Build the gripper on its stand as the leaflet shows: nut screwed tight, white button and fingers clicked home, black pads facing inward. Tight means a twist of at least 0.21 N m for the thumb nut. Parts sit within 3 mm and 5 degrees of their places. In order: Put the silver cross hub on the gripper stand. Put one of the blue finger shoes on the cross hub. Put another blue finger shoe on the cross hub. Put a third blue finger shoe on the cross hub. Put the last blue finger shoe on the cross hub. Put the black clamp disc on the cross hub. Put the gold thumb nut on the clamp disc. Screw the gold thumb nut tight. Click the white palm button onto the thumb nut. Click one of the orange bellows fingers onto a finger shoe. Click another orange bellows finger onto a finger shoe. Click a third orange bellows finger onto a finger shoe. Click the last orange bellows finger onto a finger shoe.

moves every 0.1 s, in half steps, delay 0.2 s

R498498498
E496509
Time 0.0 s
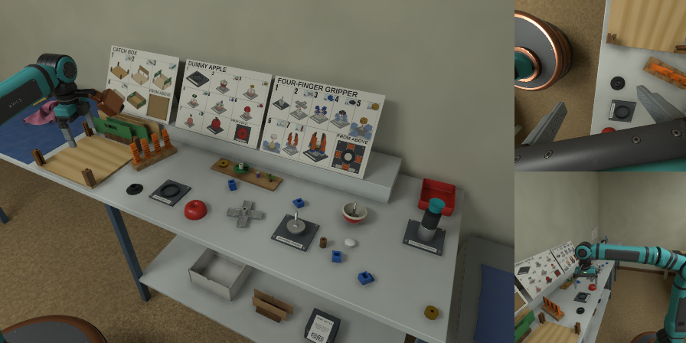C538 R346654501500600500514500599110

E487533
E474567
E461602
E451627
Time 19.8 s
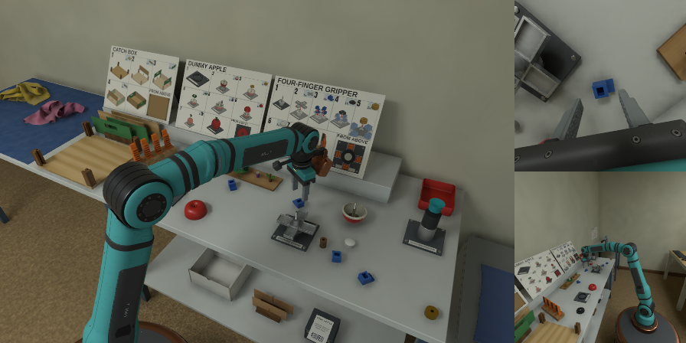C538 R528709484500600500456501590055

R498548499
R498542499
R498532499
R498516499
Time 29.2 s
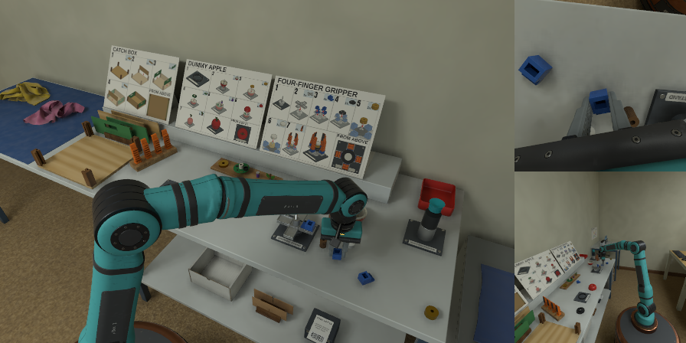C538 R551717423500600500402500518025

hold
hold
hold
R492474501500502500500
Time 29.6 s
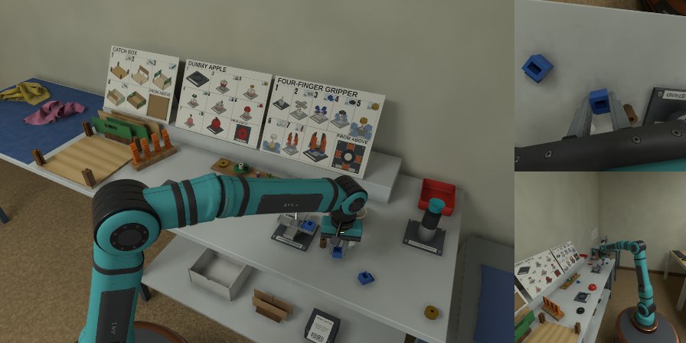C538 R551716423500600500402500518025

R483446507500504500500
R459412520500510500500
R433398533500516500500
R406402548500524500500
R386424558500528500500
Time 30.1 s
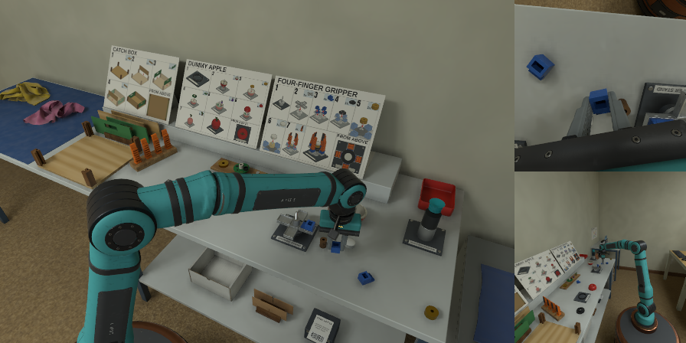C538 R548709424500600500402500520025

R374452564500532500500
R373478563500532500500
R401524549501526502500
R437566530501516502500
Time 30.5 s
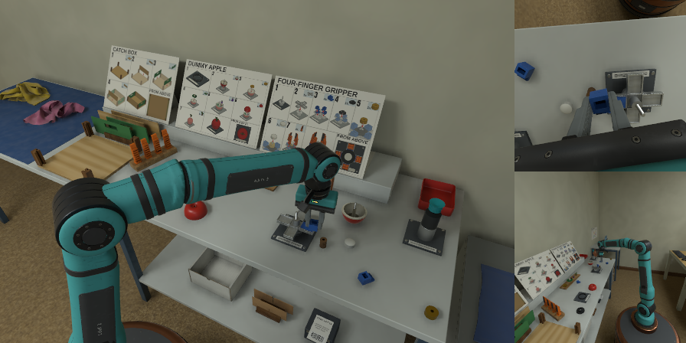C538 R530695434500600499407500536025

R472580511501508502500
R488566504
R495532498
R496512497502500499500
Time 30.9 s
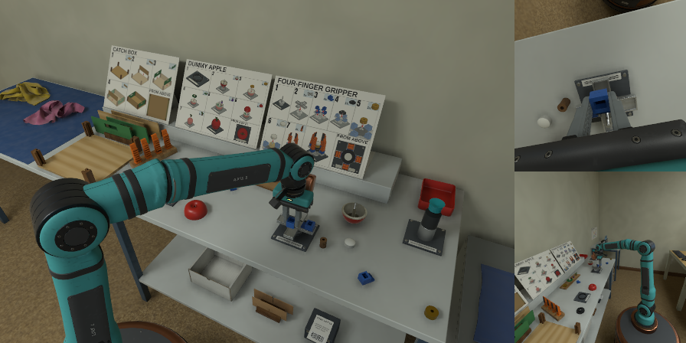C538 R517703441499600499412500547025

hold
hold
hold
R498500501
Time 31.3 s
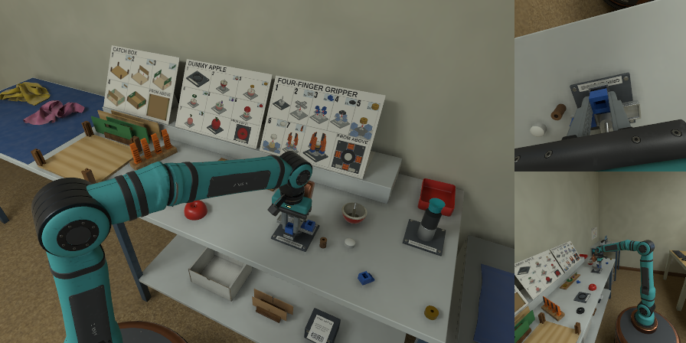C538 R516708441500600500412500547025

R498504501
R498506501
R499506498
R499504498
R499502498
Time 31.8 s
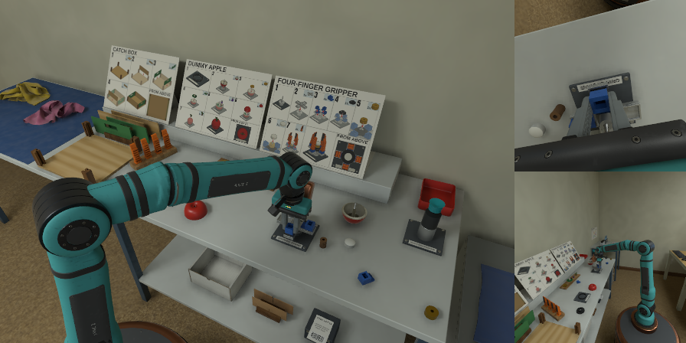C538 R516709441500600500412500547025

R497502499
R497502499
R497502499
R499502498
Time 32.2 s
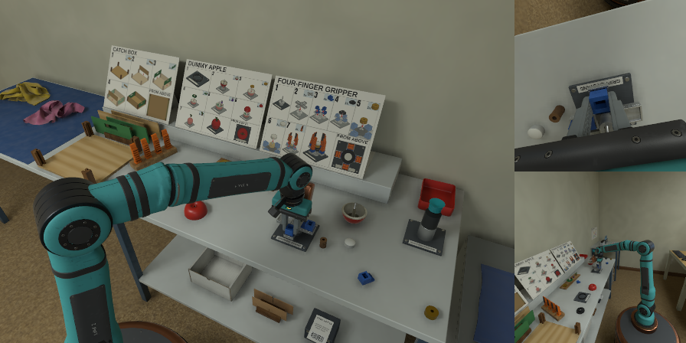C538 R516709441500600500412500547025

hold
hold
hold
R497498499500500500510
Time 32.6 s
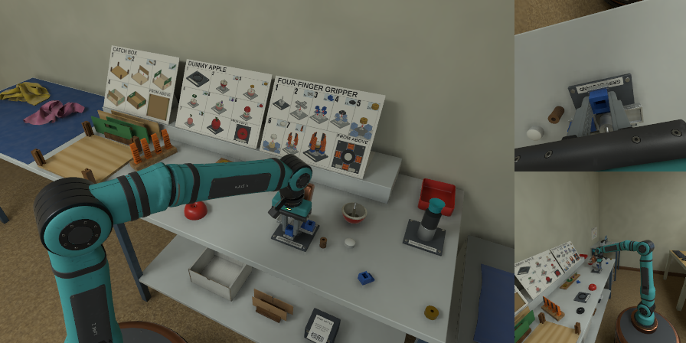C538 R516710441500600500412500547025

hold
hold
R499498498
R499482498
R501458497
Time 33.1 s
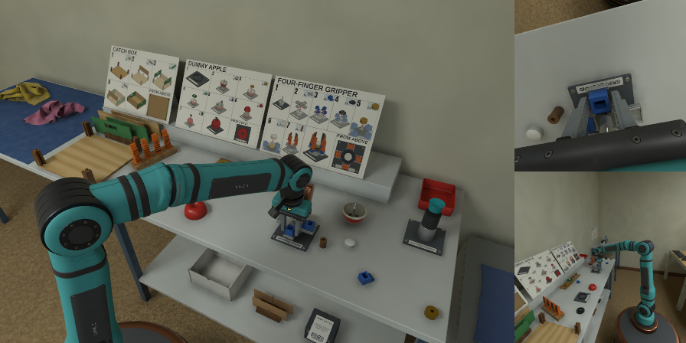C538 R516710441500600500412500547035

R518436483500508500500
R551428459500522500500
R587444434500536500520
R609468417500546500500
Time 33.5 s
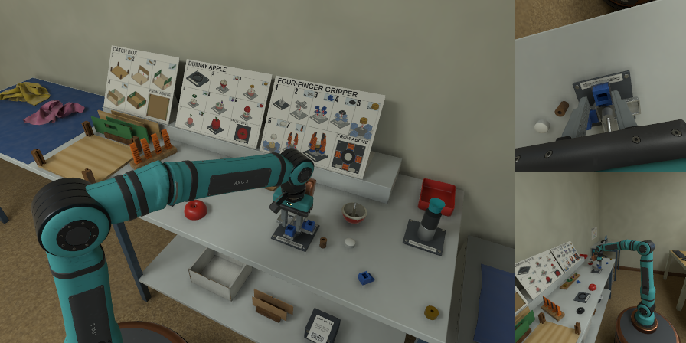C538 R518703440500600500413500549035

R619486409500550500500
R623496405499552498500
R624498404499552499500
R623504404499552499500
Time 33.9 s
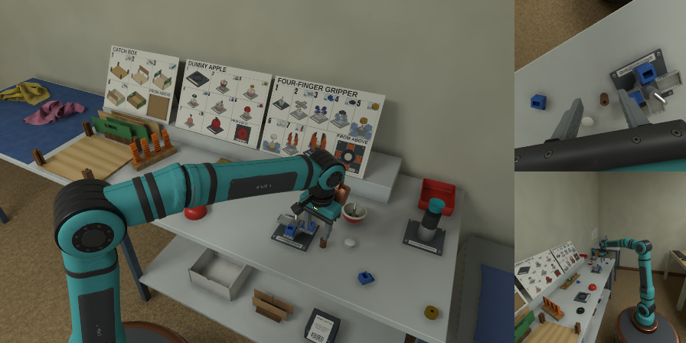C538 R537698426499600501430499571055

R614520412498546499500
R597546425498540499500
R571562443498530499500
R545558462499520497500
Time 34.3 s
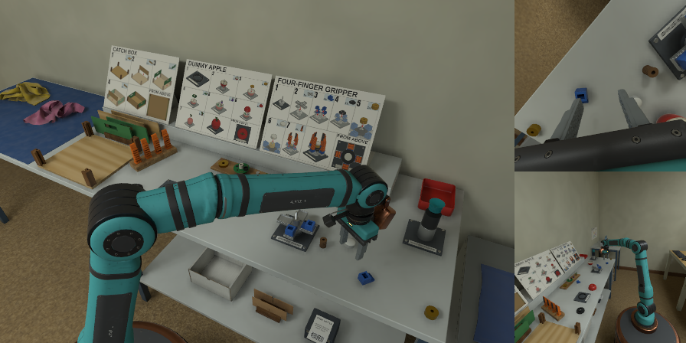C538 R559700410499600501454499589055

R525540478499510497500
hold
hold
hold
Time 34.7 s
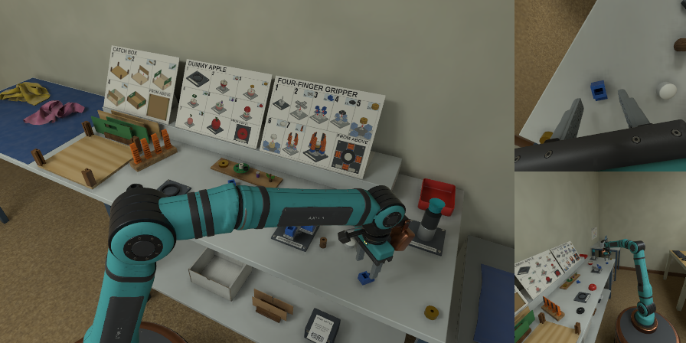C538 R567709403500600500465500594055

R498498499
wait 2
R499510497500502500490
R499526497
R499542497
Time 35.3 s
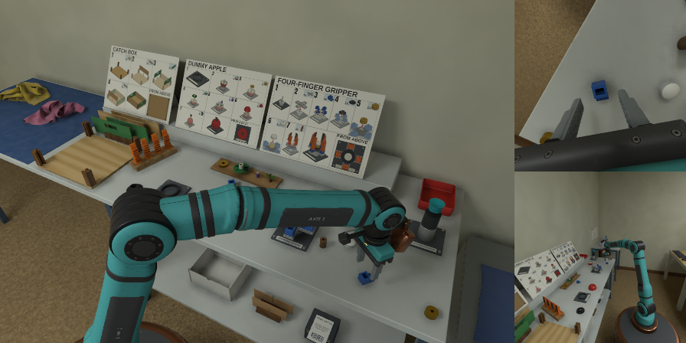C538 R567710403500600500465500594055

R498548499
R498544499
R498534499
hold
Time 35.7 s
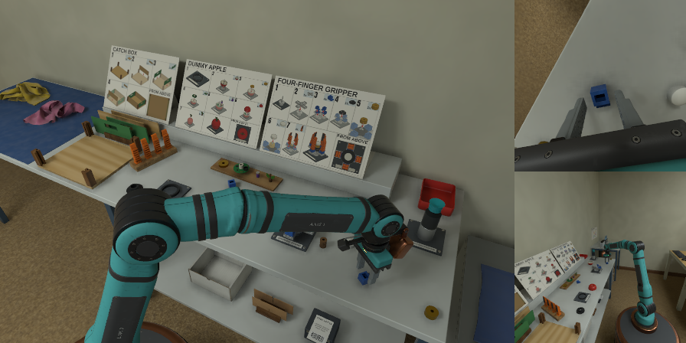C538 R567717403500600500466500594045

R497506497
hold
R497496497500500500460
R498496499500500500460
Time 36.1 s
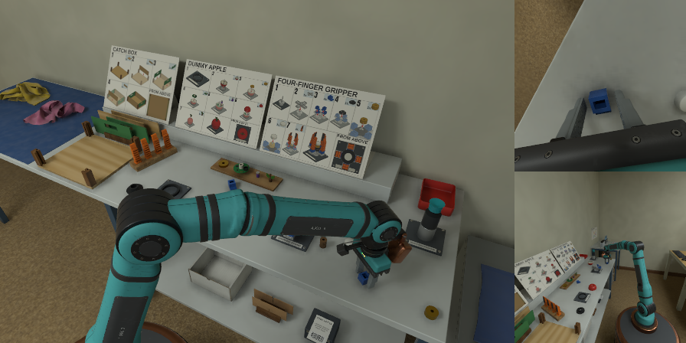C538 R567721403500600500466500594045

R498496499500500500460
R498498499500500500475
R498496499
R498492499
R498484499
R498476499
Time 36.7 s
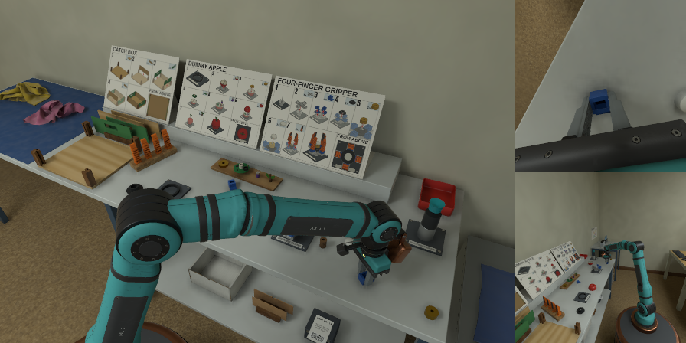C538 R567721403500600500466500594025

R499472497
R499476497
R499482497
R498488499
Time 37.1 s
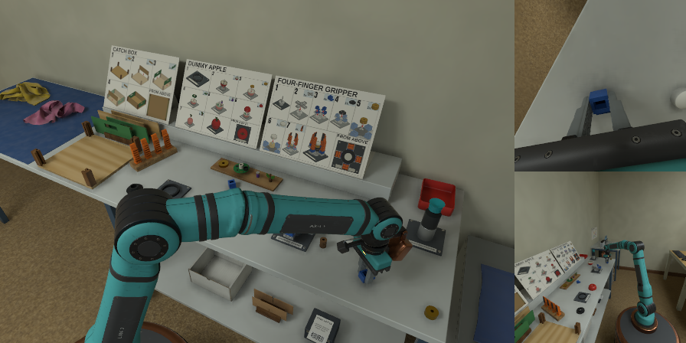C538 R567718403500600500466500594025

hold
hold
hold
R488476509500504500500
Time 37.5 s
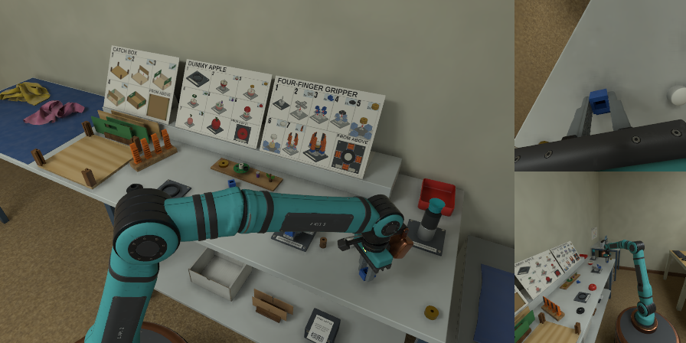C538 R567716403500600500466500594025

R475450521500510500500
R459414538500518500500
R442394552500524500500
R421400572500532500500
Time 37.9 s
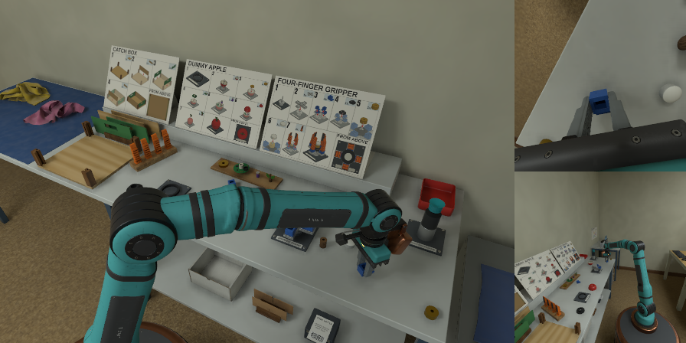C538 R565711405500600500469500595025

R407422587500540500500
R393448598500544500500
R390464603502548500500
R386472606502548500500
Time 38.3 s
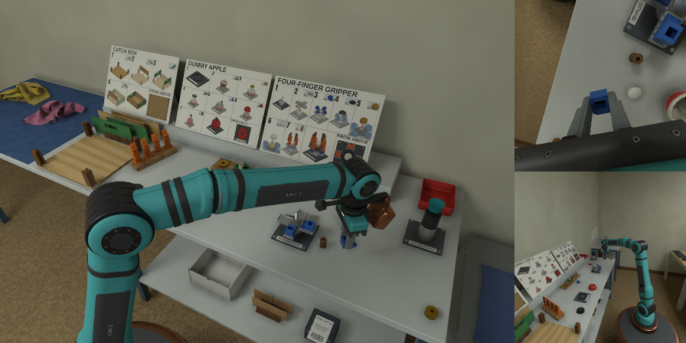C538 R552696418500600499489501599025

R386476606502548500500
R386476607500548502500
R386480606500548502500
R391496600500546502500
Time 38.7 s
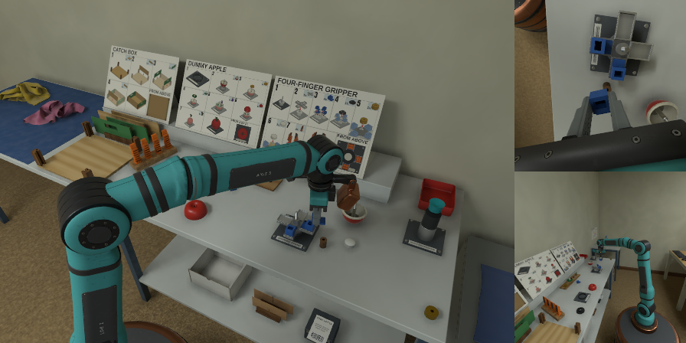C538 R532691437501600500518500598025

R402520591502542499500
R433562560502528499500
R466592531
R490594507501504502500
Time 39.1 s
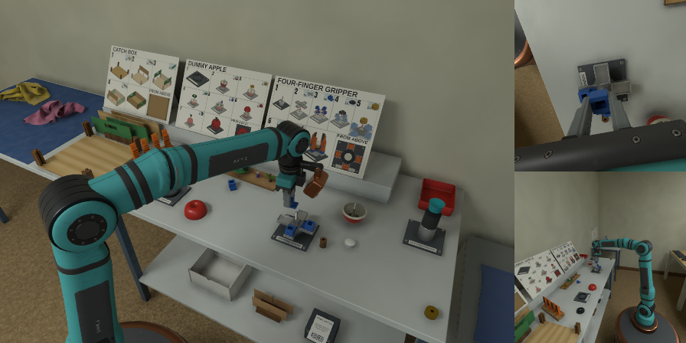C538 R514691454500600499544500590025

R499570498
R499536498
hold
hold
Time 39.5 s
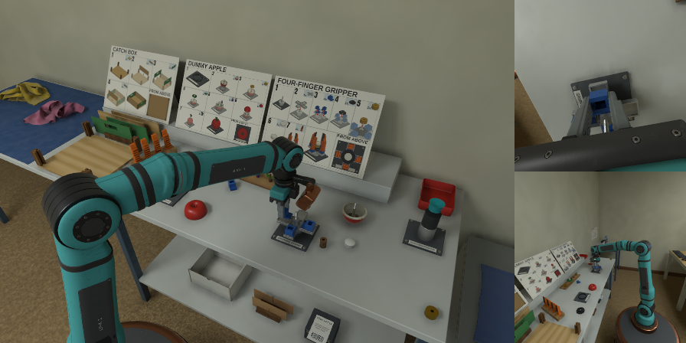C538 R512707457499600500548501588025

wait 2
R497502499
R496506497
R496508497
R496506497
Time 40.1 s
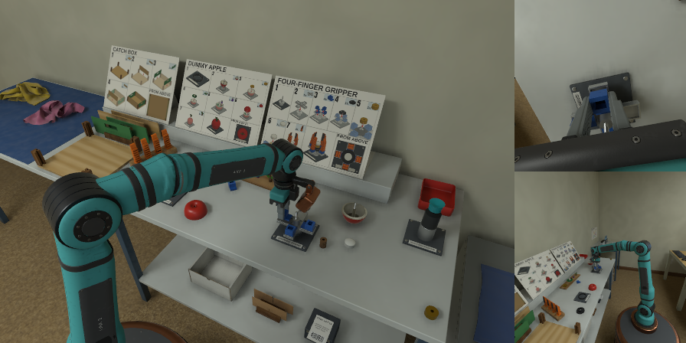C538 R512708457500600500548500588025

R499504498
R499502498
R499502498
R497502499
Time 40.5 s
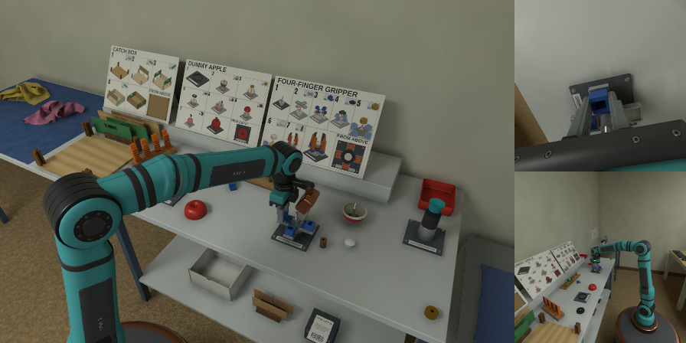C538 R511709457500600500548500588025

R497502499
hold
hold
R499500498502500499510
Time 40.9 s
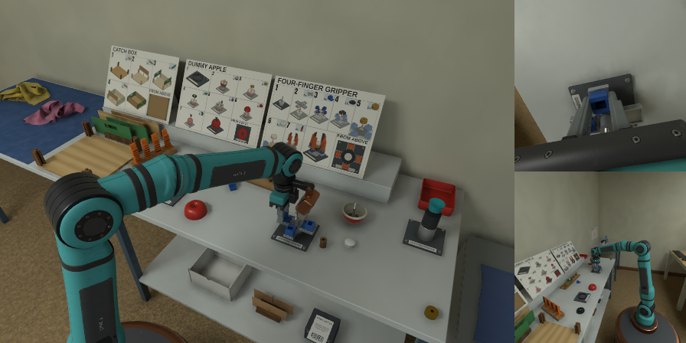C538 R512710457500600500548500588025

hold
hold
R497496499
R497484499
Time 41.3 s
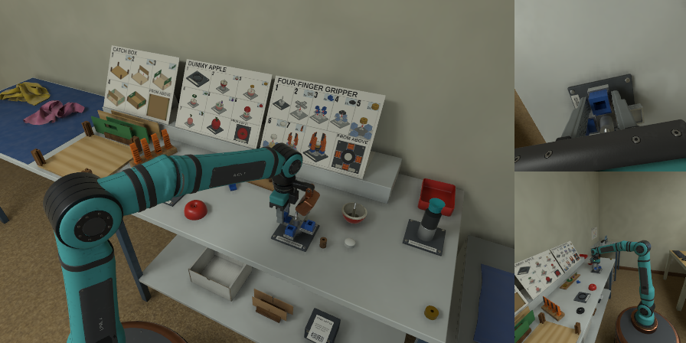C538 R512711457500600501548500588035

R496462500
R484440513498506501500
R463430541498518501500
R437440573498530501520
R418462597500538500500
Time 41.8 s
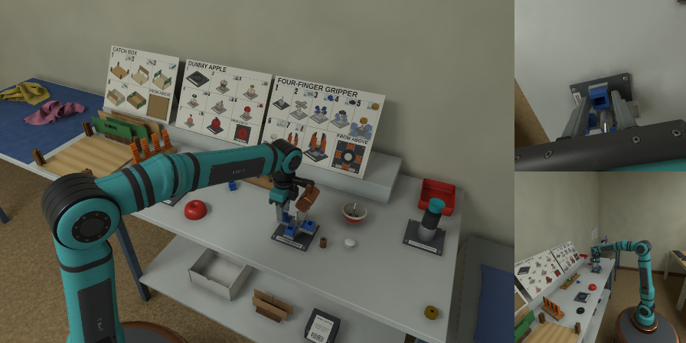C538 R511706457500600500548500588035

R407482609500542500500
R405494614502544499500
R403498615500546500500
R403498615501546501500
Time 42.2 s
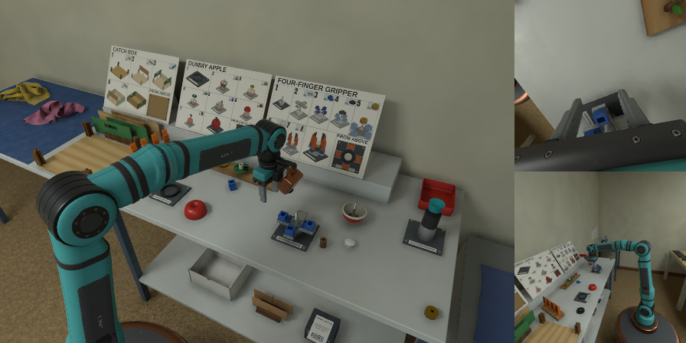C538 R499698472500600500565500576055

R403500617502546501500
R403506615502544501500
R409520606502542501500
R423544588502534501500
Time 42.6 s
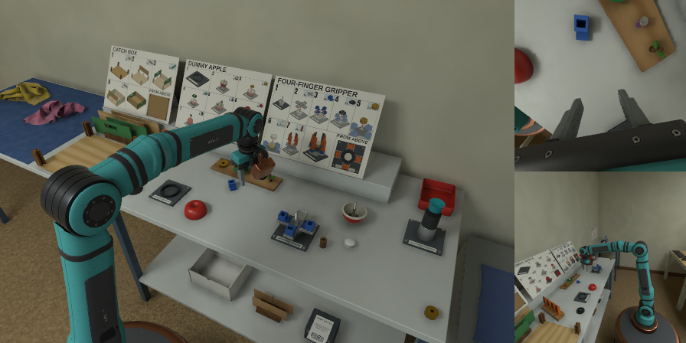C538 R482698493500600499584500555055

R444560566502526501500
R463558543502518501500
R476540523
R489520509
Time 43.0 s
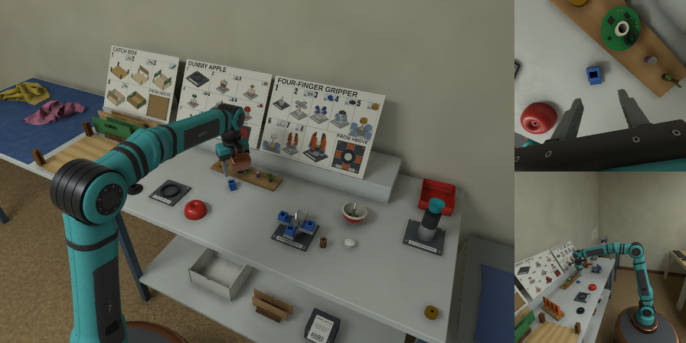C538 R468704509500600500594500535055

hold
hold
hold
R497510503500502500490
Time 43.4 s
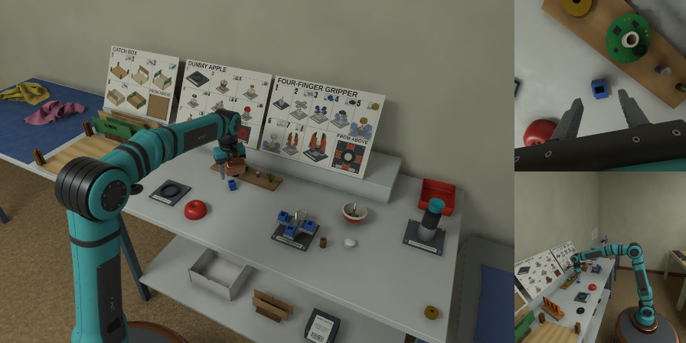C538 R466710513500600500595500531055

R496526505501504498500
R494542504
R496548501
R496544499
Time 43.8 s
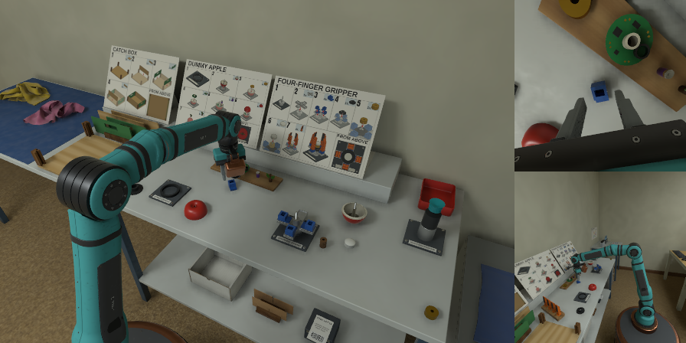C538 R466713513500600500596500530045

R498534499
R498518499
hold
hold
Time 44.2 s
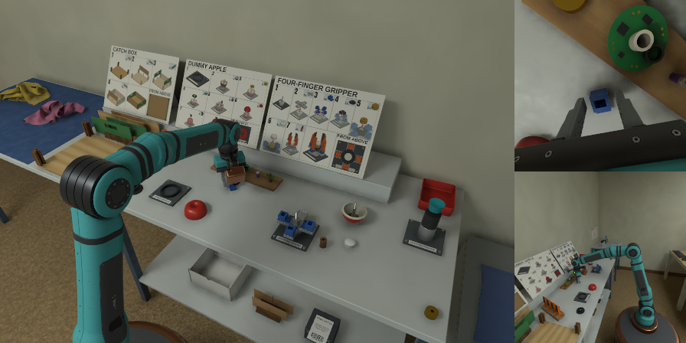C538 R465720514500600500596499529045

R499498498500500500460
R499498498500500500460
R499498498500500500460
hold
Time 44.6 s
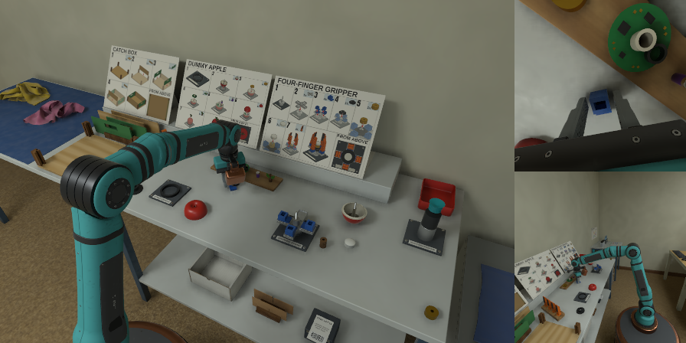C538 R465721513500600500596499529029

R498496499
R498490499
R498484499
R498476499
R499474498
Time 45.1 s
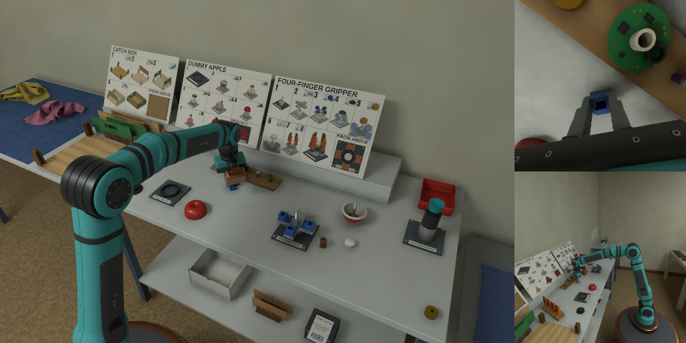C538 R465721514500600500596500529026

R498476499
R498482499
R498488499
hold
